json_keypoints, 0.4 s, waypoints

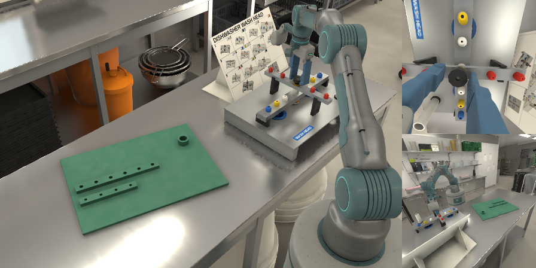R 700 -272 178, -1 0 -100, 100 10 -1, 48. Base. Camera -402 640 1041, 69 -32 -64, -42 -91 1
{"arm": {"points": [701.0, -272.0, 298.1, 666.3, -275.4, 178.3, 734.3, -268.6, 177.9]}, "base": [0.0, 0.0, 0.000]}

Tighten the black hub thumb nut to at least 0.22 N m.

{"arm": {"points": [689.9, -255.1, 298.2, 672.4, -284.7, 178.3, 706.1, -225.3, 178.1]}, "base": [0.0, 0.1, 0.000]}
